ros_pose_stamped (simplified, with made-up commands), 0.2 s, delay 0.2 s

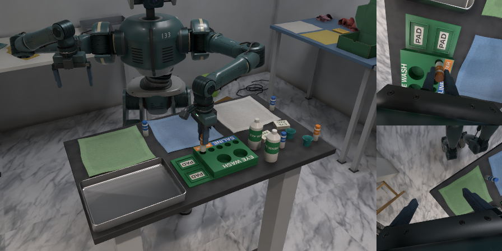R 290 -301 1025, 0 1 -100, 0 100 1, 110. L 526 174 894, 0 1 -100, -94 -34 -1, 21. Base. Camera 1494 45 1575, -84 6 -54, 8 100 -1
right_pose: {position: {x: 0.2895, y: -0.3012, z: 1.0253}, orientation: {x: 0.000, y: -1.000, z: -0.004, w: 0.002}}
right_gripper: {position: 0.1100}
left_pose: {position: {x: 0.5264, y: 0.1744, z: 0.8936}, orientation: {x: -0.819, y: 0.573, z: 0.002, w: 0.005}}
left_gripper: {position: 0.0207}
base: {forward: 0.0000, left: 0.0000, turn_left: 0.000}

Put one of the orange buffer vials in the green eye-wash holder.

right_pose: {position: {x: 0.2894, y: -0.3013, z: 1.0252}, orientation: {x: 0.000, y: -1.000, z: -0.004, w: 0.002}}
left_pose: {position: {x: 0.5282, y: 0.1746, z: 0.8921}, orientation: {x: -0.820, y: 0.572, z: 0.001, w: 0.006}}
left_gripper: {position: 0.0148}
base: {forward: -0.0002, left: -0.0002, turn_left: 0.000}
